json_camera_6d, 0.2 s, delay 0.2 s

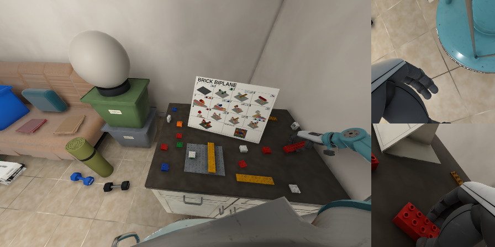R 582 123 660, -1 68 73, -29 -70 65, 27, tips 15 26 124, 21 68 125, 4 68 125. L -245 828 516, 11 99 6, 21 4 -98, 52, tips 15 -13 124, 21 -80 125, 4 -80 125. Base. Head -14 47. Camera 1500, 0 -68 -73
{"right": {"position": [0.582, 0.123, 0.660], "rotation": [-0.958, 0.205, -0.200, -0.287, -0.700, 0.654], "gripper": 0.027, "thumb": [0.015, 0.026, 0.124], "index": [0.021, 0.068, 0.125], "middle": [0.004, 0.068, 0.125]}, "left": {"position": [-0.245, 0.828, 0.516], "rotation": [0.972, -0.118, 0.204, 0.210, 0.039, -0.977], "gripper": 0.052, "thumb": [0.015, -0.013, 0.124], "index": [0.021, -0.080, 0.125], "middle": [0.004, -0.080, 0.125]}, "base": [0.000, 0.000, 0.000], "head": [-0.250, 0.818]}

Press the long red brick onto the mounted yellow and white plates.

{"right": {"position": [0.536, 0.091, 0.618], "rotation": [-0.972, 0.169, -0.163, -0.235, -0.710, 0.663], "gripper": 0.012, "thumb": [0.016, 0.044, 0.119], "index": [0.020, 0.056, 0.122], "middle": [0.005, 0.061, 0.123]}, "left": {"position": [-0.245, 0.828, 0.516], "rotation": [0.972, -0.118, 0.204, 0.210, 0.039, -0.977], "gripper": 0.052, "thumb": [0.015, -0.013, 0.124], "index": [0.021, -0.080, 0.125], "middle": [0.004, -0.081, 0.125]}, "base": [0.000, 0.000, 0.000], "head": [-0.250, 0.818]}
